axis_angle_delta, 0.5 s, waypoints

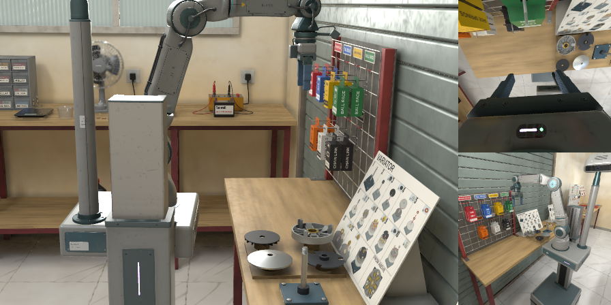R 180 -439 445, 0 -1 -100, -100 -7 0, 86. Base. Camera -1588 -234 674, 97 1 -24, 1 -100 1

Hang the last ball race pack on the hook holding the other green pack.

position: 0.0 0.7 0.2; rotation: 0.99 0.03 0.15 0.3
base: 0.0 0.0 0.0
